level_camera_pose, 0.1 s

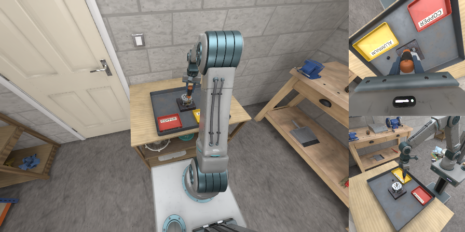R 106 521 622, -1 100 0, -99 -1 17, 31. Base. Camera 755, 0 79 61, 100 0 0
R526630406499600500401499517031 B500500500

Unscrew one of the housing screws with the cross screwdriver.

R527623406499600499413500550000
